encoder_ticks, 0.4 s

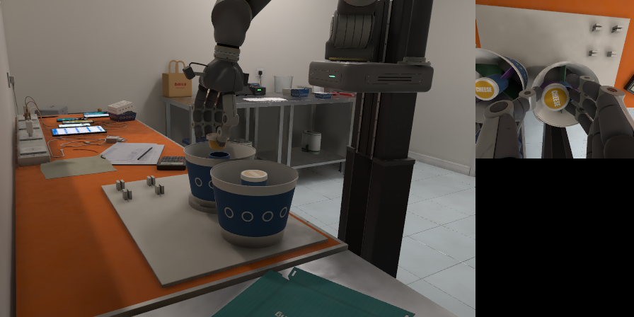R joints -66 46 -49 111 34 45 57, 546 216 207, 12 -5 -99, 21 -97 7, 48, tips 0 -35 175, 30 29 178, 0 37 178, -30 32 178. Torso joints 946. Base. Camera 759 1104 398, -28 -92 -27, -96 29 3
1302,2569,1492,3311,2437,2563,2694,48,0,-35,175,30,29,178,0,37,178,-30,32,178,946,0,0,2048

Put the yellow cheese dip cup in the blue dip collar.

1313,2535,1485,3376,2453,2525,2652,34,0,-29,174,30,30,177,0,29,177,-30,31,177,946,0,0,2048
